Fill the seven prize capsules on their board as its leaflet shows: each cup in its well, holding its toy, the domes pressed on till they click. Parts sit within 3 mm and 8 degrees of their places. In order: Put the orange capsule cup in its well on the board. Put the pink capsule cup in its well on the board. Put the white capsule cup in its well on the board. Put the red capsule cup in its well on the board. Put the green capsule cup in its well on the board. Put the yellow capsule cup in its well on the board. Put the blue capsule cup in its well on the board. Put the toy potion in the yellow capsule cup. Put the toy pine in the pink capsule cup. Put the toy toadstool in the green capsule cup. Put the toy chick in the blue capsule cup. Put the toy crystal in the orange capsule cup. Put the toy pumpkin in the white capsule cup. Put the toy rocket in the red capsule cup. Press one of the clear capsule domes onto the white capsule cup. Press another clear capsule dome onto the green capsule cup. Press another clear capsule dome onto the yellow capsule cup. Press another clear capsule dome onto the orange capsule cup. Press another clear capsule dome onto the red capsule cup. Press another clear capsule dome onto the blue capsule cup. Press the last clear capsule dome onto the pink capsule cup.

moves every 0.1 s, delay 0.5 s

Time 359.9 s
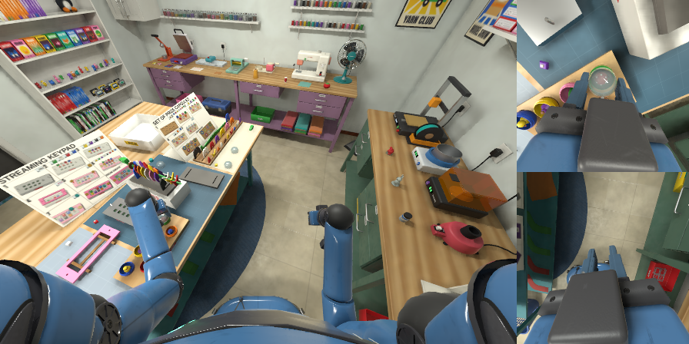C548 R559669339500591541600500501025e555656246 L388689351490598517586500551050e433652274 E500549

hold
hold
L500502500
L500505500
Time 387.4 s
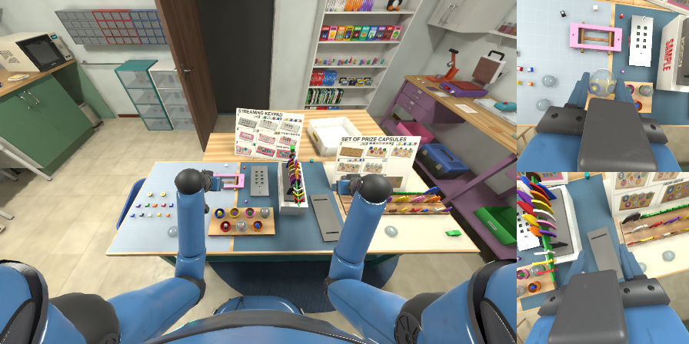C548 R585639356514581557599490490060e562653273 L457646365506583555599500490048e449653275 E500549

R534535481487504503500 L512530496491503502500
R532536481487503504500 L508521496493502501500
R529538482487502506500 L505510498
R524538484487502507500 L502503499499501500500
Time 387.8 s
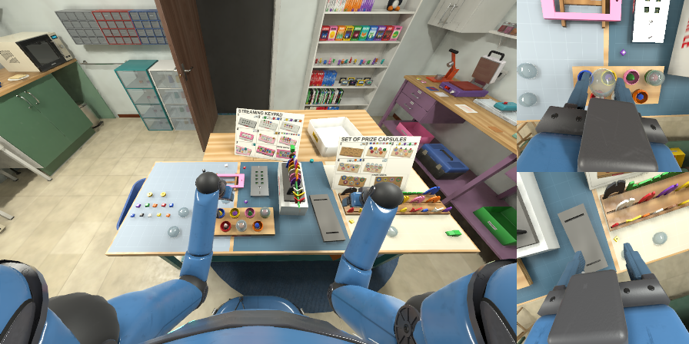C548 R599653348516590541598488487073e564654269 L465664362506593537599500484048e451653274 E500549

R515531489489500506500 L500500500
R507522494492499505500
R502511497
R500503499499500501500
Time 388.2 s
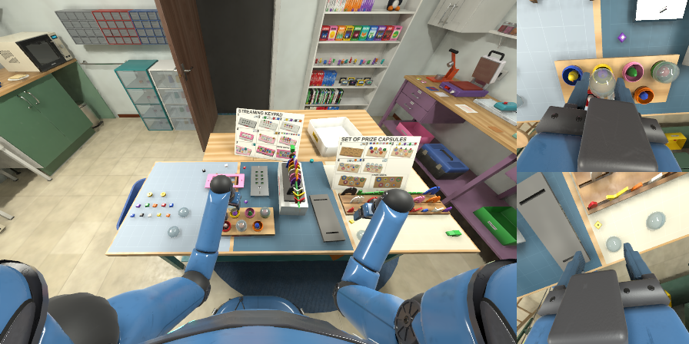C548 R616672339513597520598491483074e568653269 L471680360505598520598500478048e453652276 E500549

hold
hold
R499508500499500500494
R499517500498500501493
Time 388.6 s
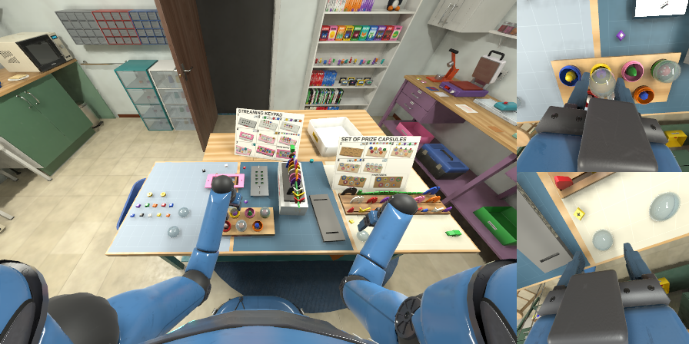C548 R623686334503600504599498483074e573651273 L472681360505598519597500477048e453652276 E500549

R499520500498500501500
R500518500499500501500
R500517500
R500516500
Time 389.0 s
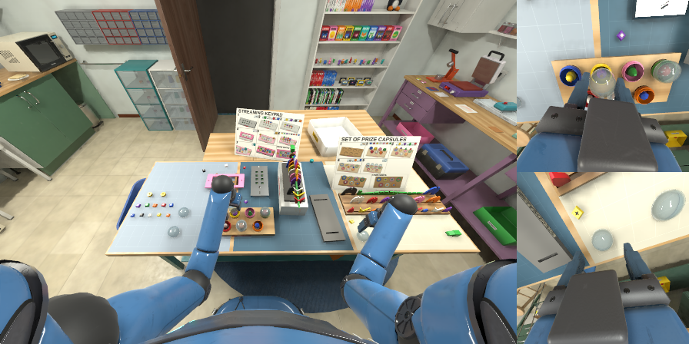C548 R623686334502600503599499483074e574651273 L472681360505598519597500478048e453652276 E500549

R500515500
R500513500
R500508500
hold
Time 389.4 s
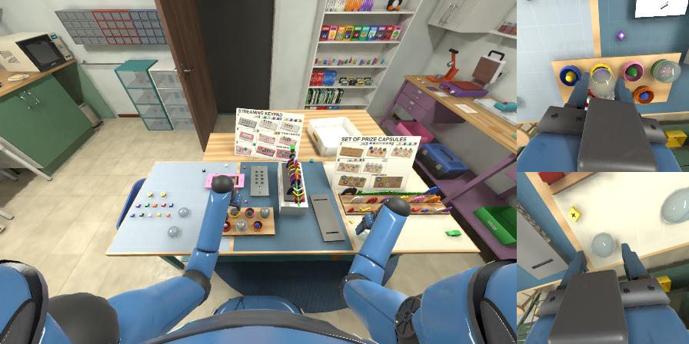C548 R623694334500600500599500483067e573651273 L472681360505598519597500478048e453652276 E500549

hold
R500499499500500500478
hold
hold
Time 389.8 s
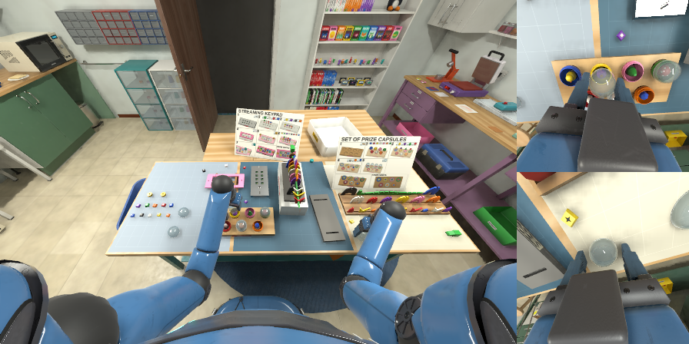C548 R623701334500600500599500483067e573652272 L472681360505598519597500478048e453652276 E500549

hold
hold
hold
R500498500
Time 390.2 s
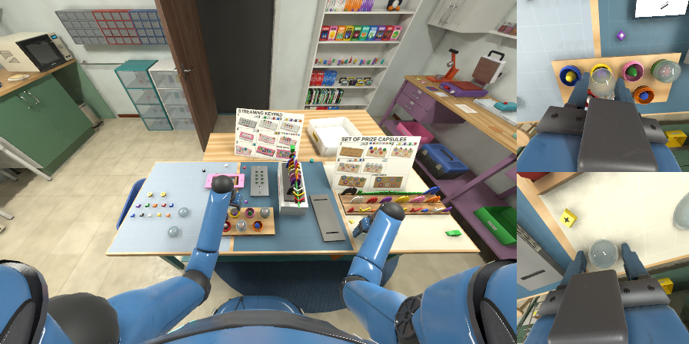C548 R623702334500600500599500483067e573652272 L472681360505598519597500478048e453652276 E500549

R500493500
R500485500
R499477500500500500496
R500470500
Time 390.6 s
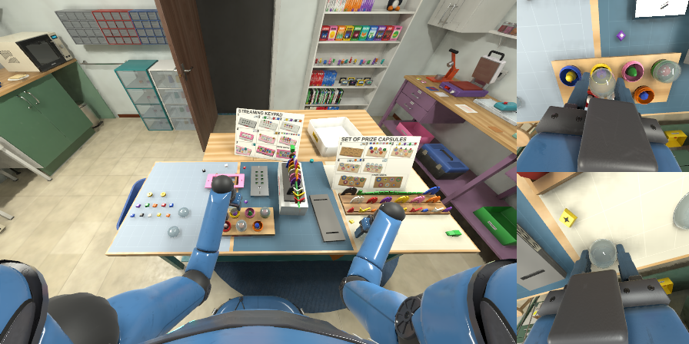C548 R623702334500600500599500483048e573652272 L472681360505598519597500478048e453652276 E500549

R500466500502500498500
R501467501504500497500
R501474501504500497500
R501482501504500497500
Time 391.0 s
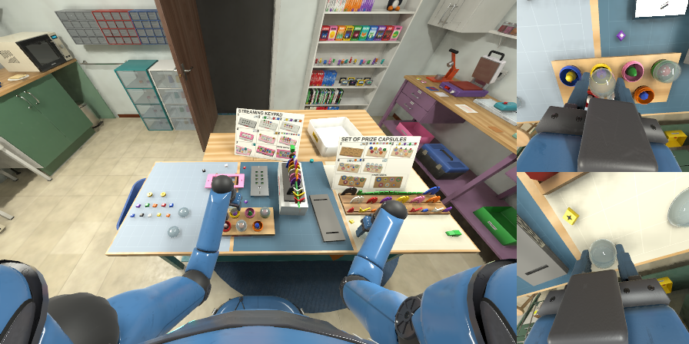C548 R623697334500600500599500483048e573652272 L472681360505598519597500478048e453652276 E500549

R500491501503500498500
R500497500501500499500
hold
hold
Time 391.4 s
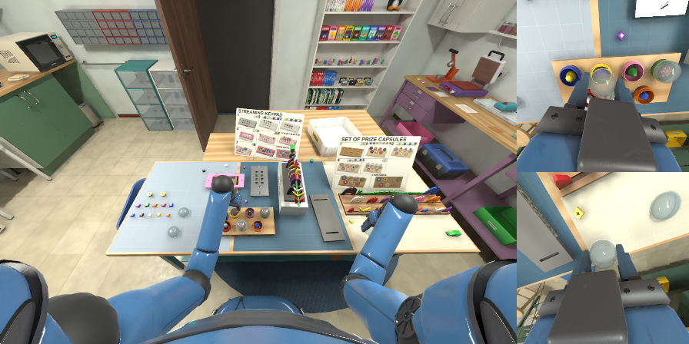C548 R623683334504600504599497483048e574651273 L472681360505598519597500478048e453652276 E500549

L499509500
R500500500 L499518500
L499520499
L500516499
L500509500501499501500
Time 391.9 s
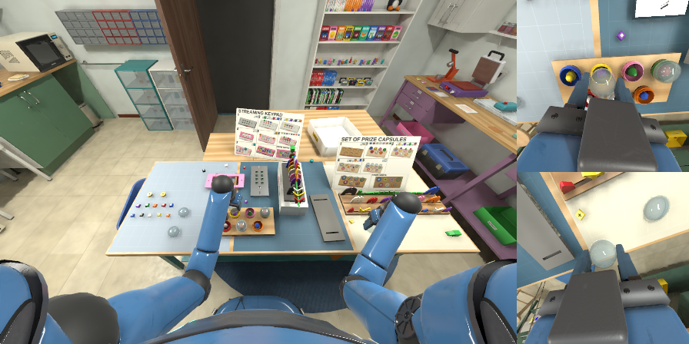C548 R623680334506600507598495483048e573652272 L472681360505598519597500478048e453652276 E500549

hold
L500500500500500500500
hold
hold
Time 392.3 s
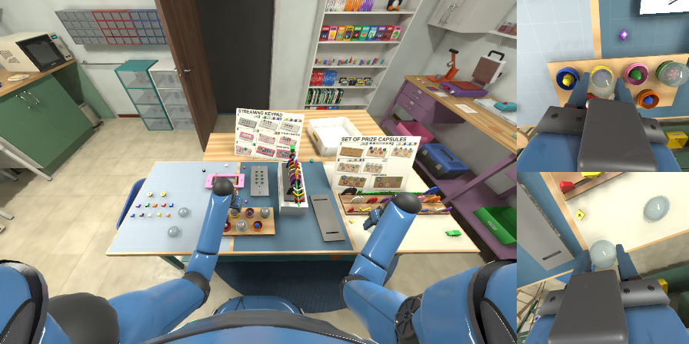C548 R623680334506600507598495483048e573652272 L472686360505598519597500478048e453653274 E500549

hold
L500501499
L500502499
L500503500
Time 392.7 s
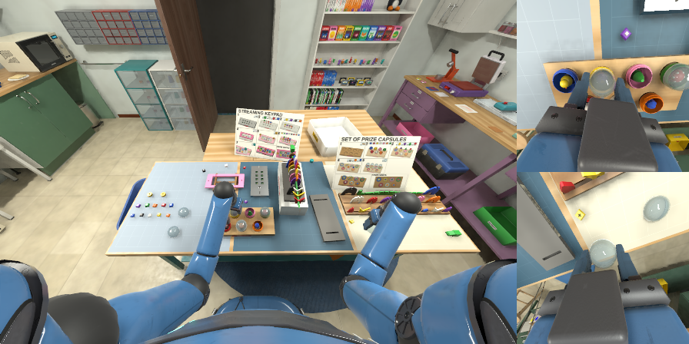C548 R623680334506600507598495483048e573652272 L472689360504598520598500478048e452653273 E500549

L500503500
L500503500
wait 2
L500498499
L500495499
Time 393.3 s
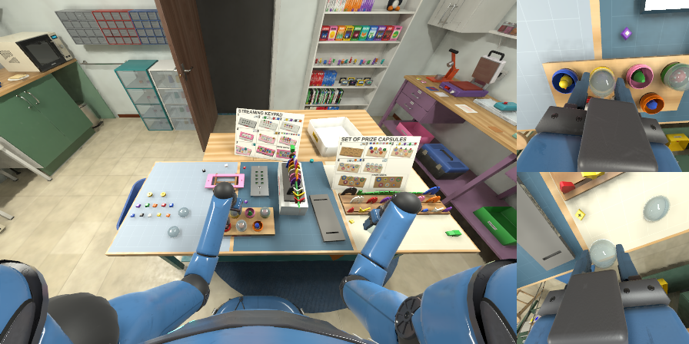C548 R623680334506600507598495483048e573652272 L472690360504598519598500478048e452653273 E500549

L500496500
hold
L500499500
hold
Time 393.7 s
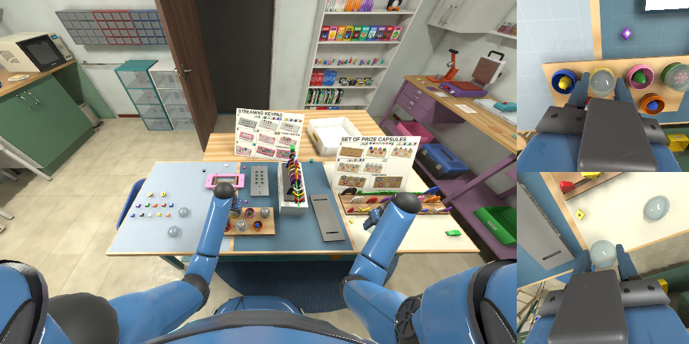C548 R623680334506600507598495483048e573652272 L472690360504598520598500478048e452653273 E500549

hold
L499501500
L499502501
L500502500
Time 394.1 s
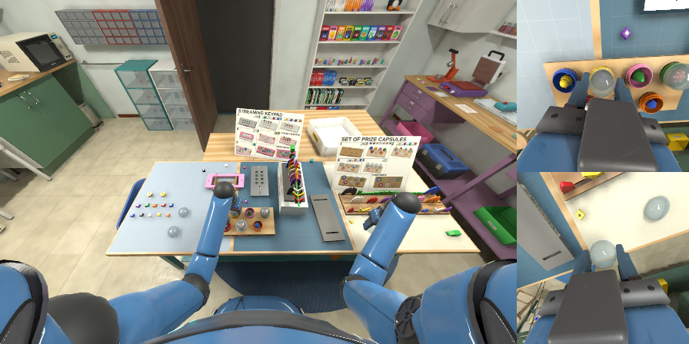C548 R623680334506600507598495483048e573652272 L472689360504598519598500478048e452653273 E500549

L500502500
L500503500
L500503500
hold
hold
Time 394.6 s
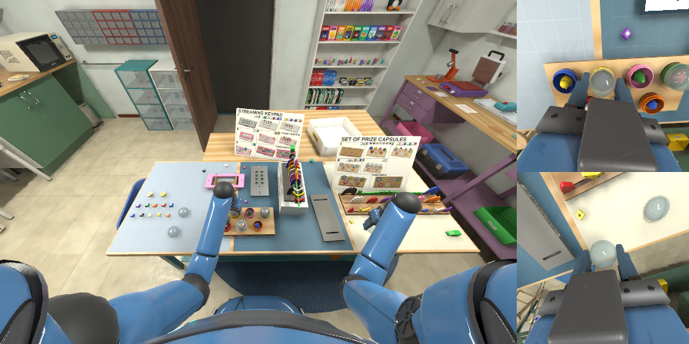C548 R623680334506600507598495483048e573652272 L471690360504598519598500478048e452653273 E500549

hold
hold
L500502499
L500504499
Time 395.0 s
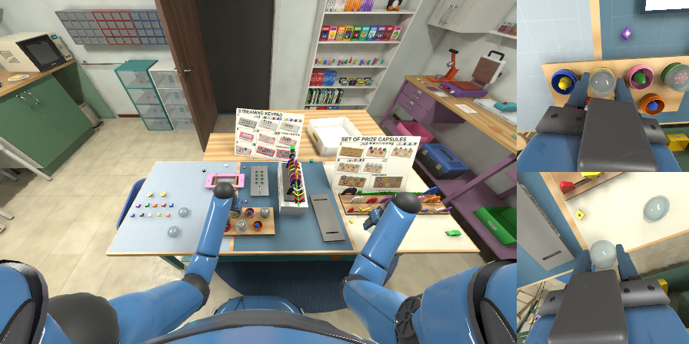C548 R623680334506600507598495483048e573652272 L472691360504598519598500478049e452653273 E500549

L500506500
L500507500
L500509500
L500510500
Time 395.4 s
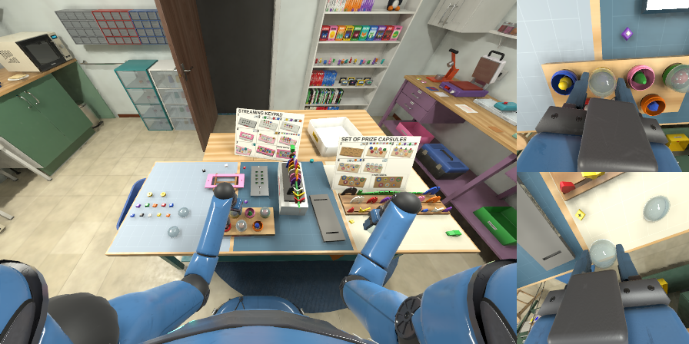C548 R623680334506600507598495483048e573652272 L472691360504598519598500478050e452653273 E500549

hold
hold
L499505499
L499501499
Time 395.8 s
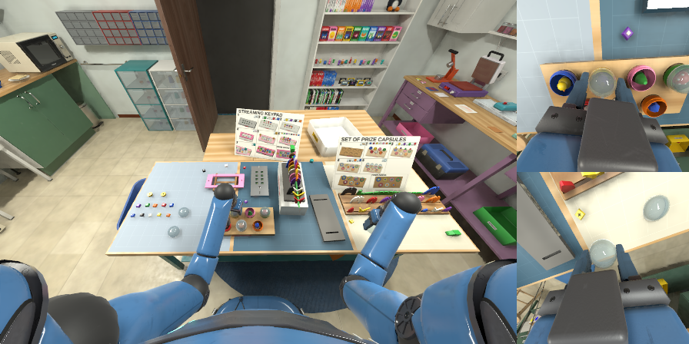C548 R623680335506600508598495483048e573652273 L472692361504598520598501478051e452653273 E500549

L499497499
L500494499
L500490500
L500490500
L500494500
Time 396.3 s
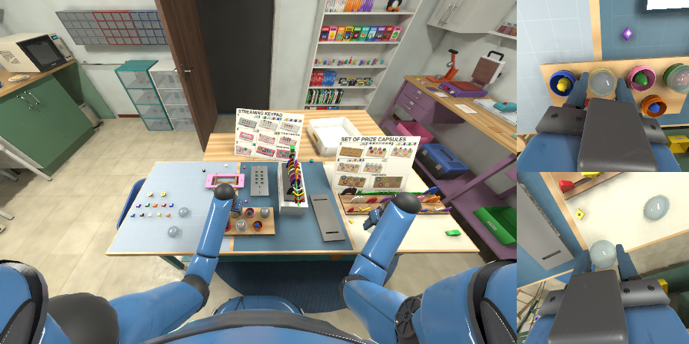C548 R623680335506600508598495483048e573652273 L472692361504598521598501478051e452653273 E500549

hold
L500500500
hold
hold
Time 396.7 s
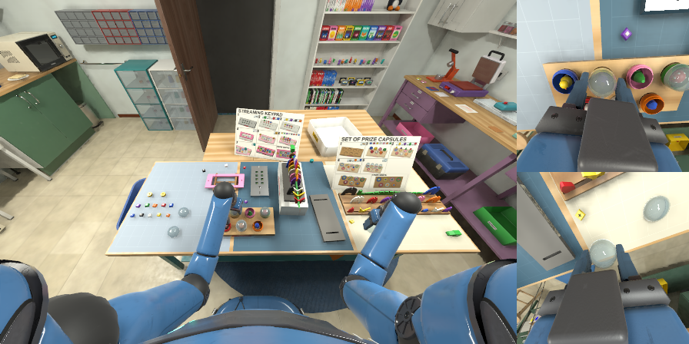C548 R623680334506600507598495483048e573652272 L472689360504598520598500478051e453653273 E500549

L500503500
L501508500
L500509500
L500507500500500500512
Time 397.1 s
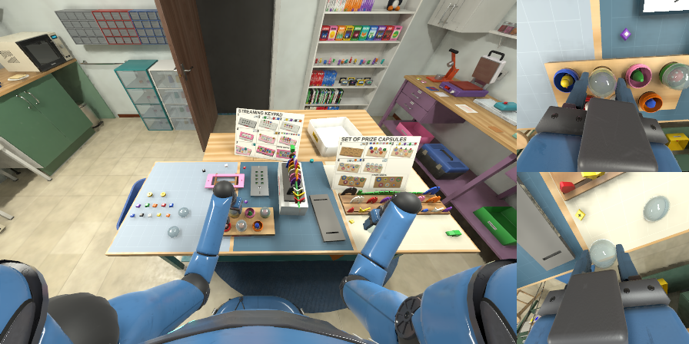C548 R623680334506600507598495483048e573651272 L472688360504598519598500478051e453653273 E500549

hold
hold
hold
L500499500
L500492500
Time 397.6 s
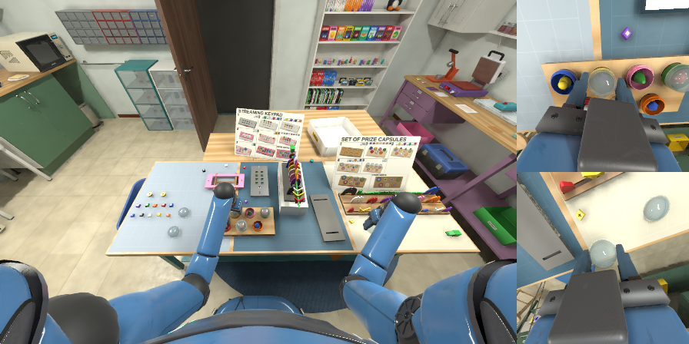C548 R623680334506600507598495483048e573652272 L472691360504598519598500478051e452653273 E500549

L500484500
L500479500
L500477500
L500478500
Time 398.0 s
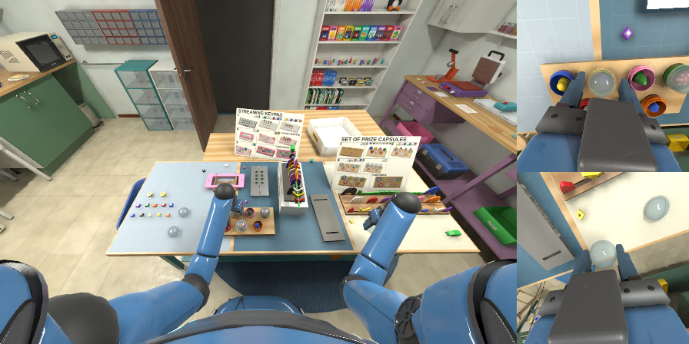C548 R623680334506600507598495483048e573652272 L472692360504598519598500478063e452653273 E500549

L500483499
L500490500
hold
hold
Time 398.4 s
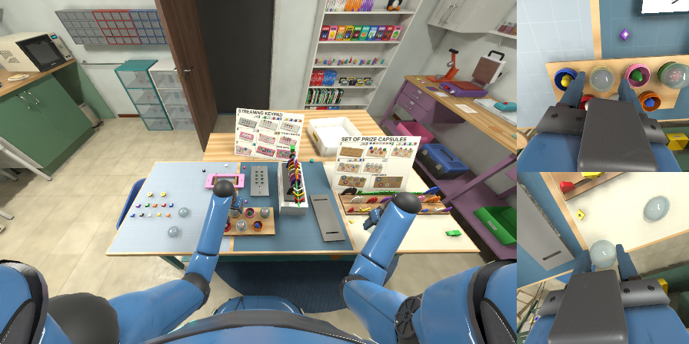C548 R623680334506600507598495483048e573652272 L472686360504598520598500478063e453653274 E500549

hold
L487500500499497500500
L473500501498493500504
L461500502497490500500
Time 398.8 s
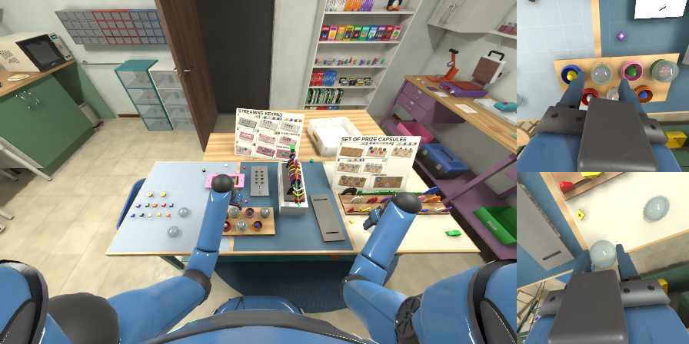C548 R623680334506600507598495483048e573652272 L472679360504598520598500478063e453652277 E500549

L453501503496488501507
L448501503496487501500
L447500503497487500500
L447500503498487500500
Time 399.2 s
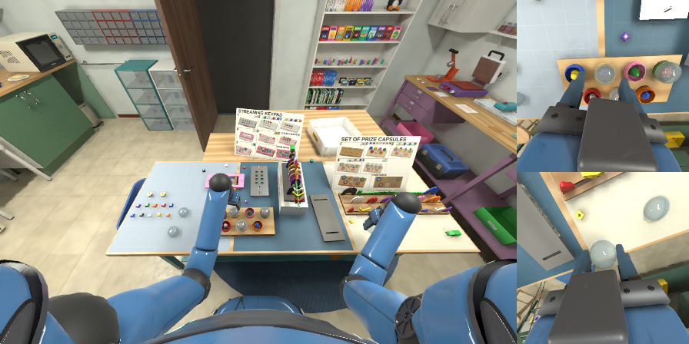C548 R623680334506600507598495483048e573652272 L468679360503598519598500481063e453652277 E500549

L447500503498487501504
L447500503498487500500
L448502503497487500500
L450507502494488499500
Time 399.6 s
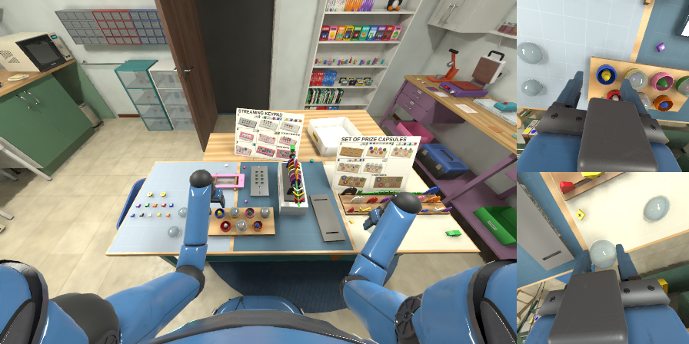C548 R623680334506600507598495483048e573652272 L447679361500599514600500500070e448651279 E500549

L454511502493489499500
L469515501494493499500
L484516500496496499500
L495510499
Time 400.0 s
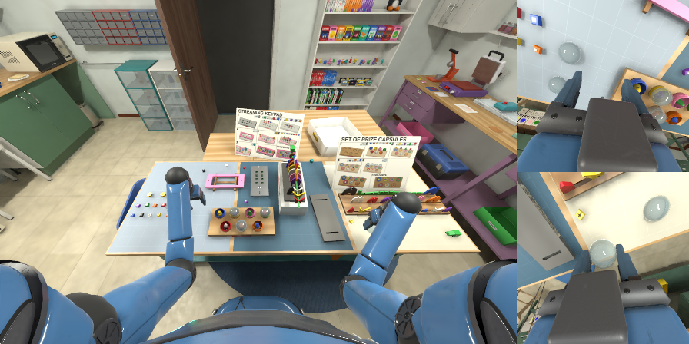C548 R623680334506600507598495483048e573652272 L424679363499599510598499519074e441649283 E500549

hold
hold
hold
L497509502501500501494
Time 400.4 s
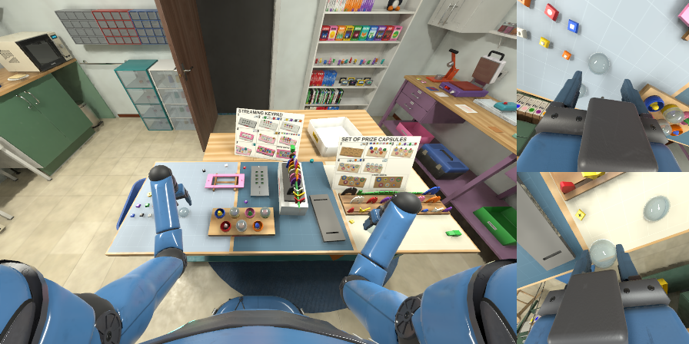C548 R623680334506600507598495483048e573652272 L407685363500600500595500532074e433646289 E500549

L495517503501499501492
L496520502
L497518501
L499517500
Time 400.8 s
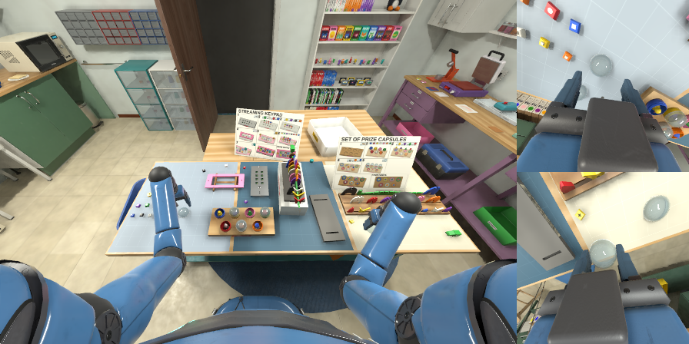C548 R623680334506600507598495483048e573652272 L406686363500600500594500533074e432645290 E500549

L500516500
L500516500
L500514500
L500508499
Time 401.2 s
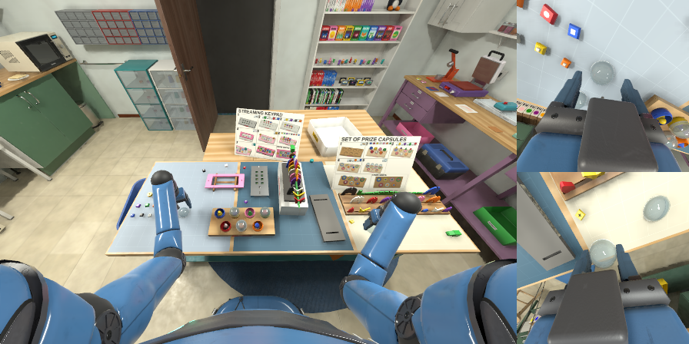C548 R623680334506600507598495483048e573652272 L405694364500600500594500534070e432645290 E500549

hold
hold
L500499500500500500478
hold
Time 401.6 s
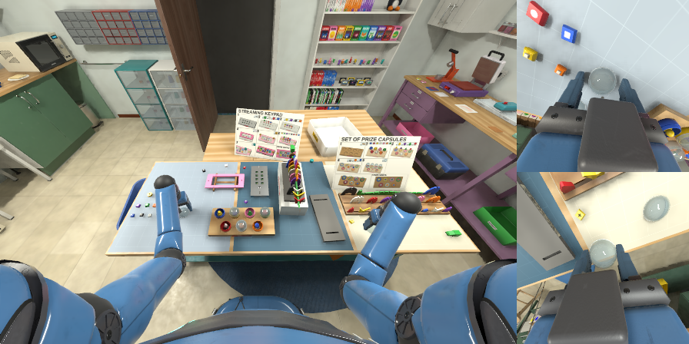C548 R623680334506600507598495483048e573652272 L405701364499600500594500534066e432646289 E500549

hold
hold
hold
hold
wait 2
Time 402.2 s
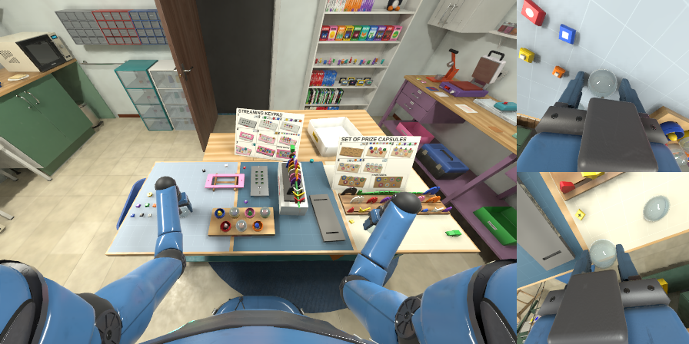C548 R623680334506600507598495483048e573652272 L404702364499600501594500534066e432646289 E500549

L500499500
L500493500
L500485500
L500477499
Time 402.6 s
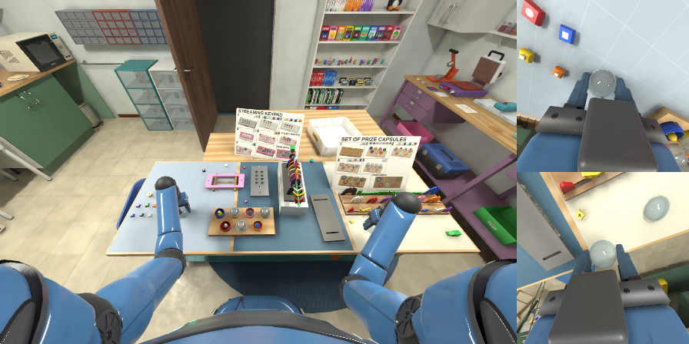C548 R623680334506600507598495483048e573652272 L405702364499600500594500534048e433646289 E500549

L500470499
L500466500
L500467500
L500474500
L500482500
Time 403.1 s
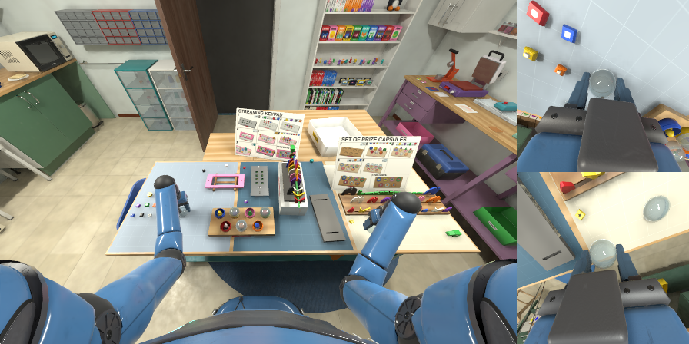C548 R623680334506600507598495483048e573652272 L405699364499600501594500534047e433646289 E500549

L500491500
hold
hold
L510500496503502501500
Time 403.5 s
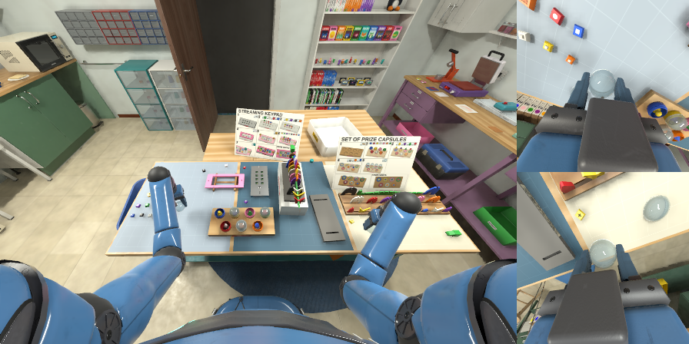C548 R623680334506600507598495483048e573652272 L405685364499600501594500534047e432645291 E500549

L521500493505504502500
L532500489506507502500
L540500486505509501500
L544501484504510500500
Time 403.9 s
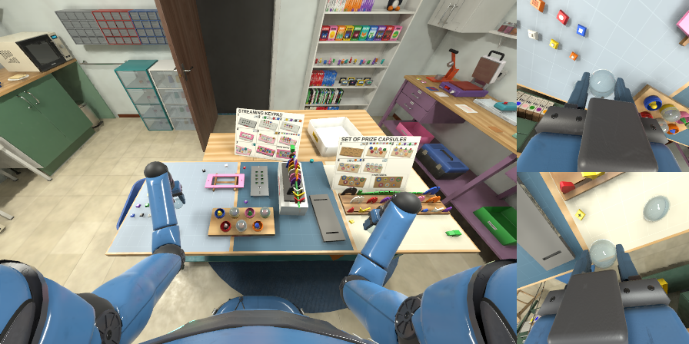C548 R623680334506600507598495483048e573652272 L405680364499600500594500534047e431644292 E500549

L545501484503510500500
L545501484502511500500
L545501484502512500500
L546501483502512499500
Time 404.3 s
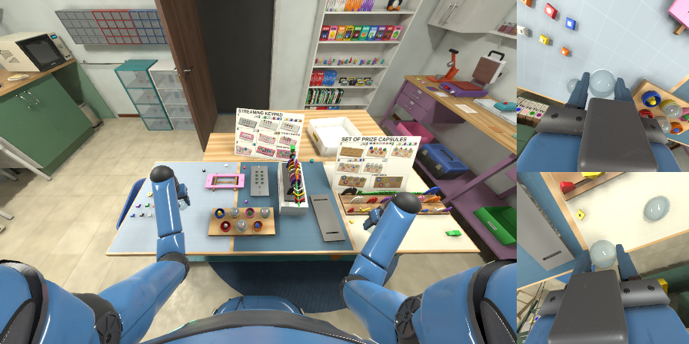C548 R623680334506600507598495483048e573652272 L413680361497600507596501528047e436648285 E500549

L546500483501512499500
L544500484500513499500
L540501485500513499500
L532501488500510499500
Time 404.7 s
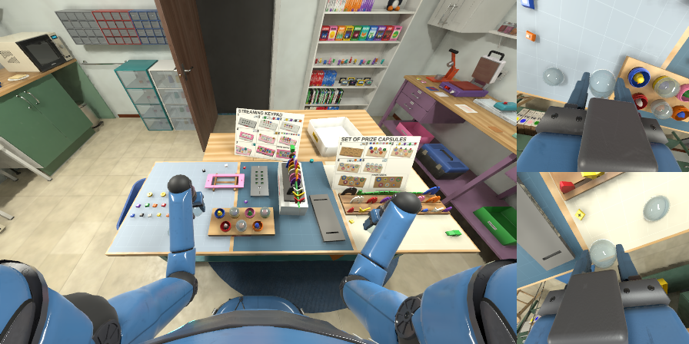C548 R623680334506600507598495483048e573652272 L433680355498599512599501513047e444653274 E500549

L522500492500506499500
L511500496500503500500
hold
hold
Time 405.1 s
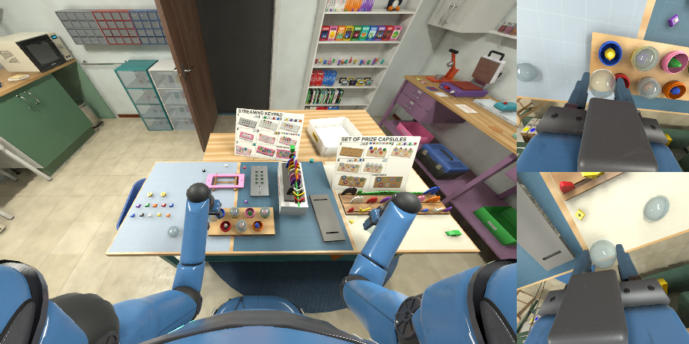C548 R623680334506600507598495483048e573652272 L453681347501599515600500494047e448655266 E500549

hold
hold
L499509500495500500500
L499519500491500501500
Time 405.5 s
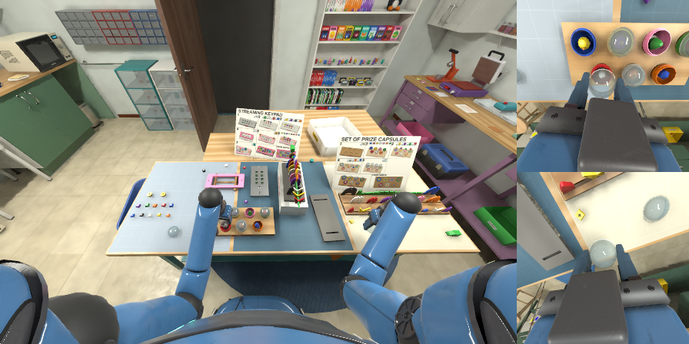C548 R623680334506600507598495483048e573652272 L463681344502599515599500483047e449655263 E500549

L499520500491500502500
L499516499493500501500
L500509499
L500503499499500500500
hold
